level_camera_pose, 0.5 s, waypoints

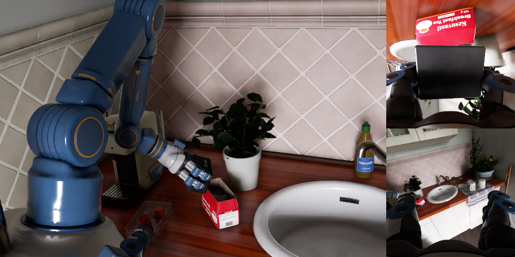R -47 354 431, 71 7 70, 67 25 -70, 115, tips 0 -72 116, 15 70 117, -15 70 117. L -36 594 1148, 77 63 11, -15 0 99, 80, tips 0 51 116, 15 -51 117, -15 -53 117. Camera 740, -3 38 92, 100 8 0
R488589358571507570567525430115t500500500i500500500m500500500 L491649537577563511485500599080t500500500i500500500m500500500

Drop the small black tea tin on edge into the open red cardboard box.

L502649538581548533460504591065t500486499i500512499m501514500
